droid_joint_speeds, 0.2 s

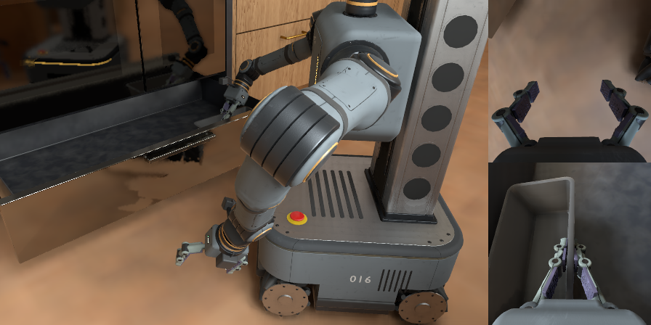R joints -23 69 66 133 -63 87, 391 -511 58, 43 58 -70, 70 -70 -16, 6. L joints -60 118 134 -14 -28 -126, 350 229 77, 44 -31 -84, -89 -25 -38, 106. Torso joints 88. Camera 237 911 760, 4 -85 -52, -100 -6 2

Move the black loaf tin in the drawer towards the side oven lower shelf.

[0.07, -0.13, -0.11, -0.11, -0.06, -0.07, 1.00, 0.00, 0.00, 0.00, 0.00, 0.00, 0.00, 0.00, 0.000]
